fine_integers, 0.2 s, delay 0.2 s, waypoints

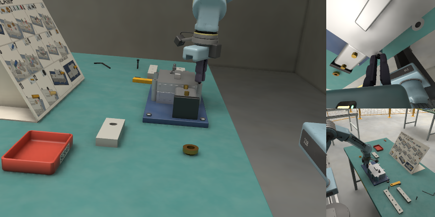R 488 -89 92, 0 0 -100, -52 -85 0, 8. Base. Camera 572 902 317, 1 -95 -31, -100 -4 8
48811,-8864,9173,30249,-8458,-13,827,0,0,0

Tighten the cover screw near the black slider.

48593,-8663,9170,25636,-18157,16,0,-1,-31,-3
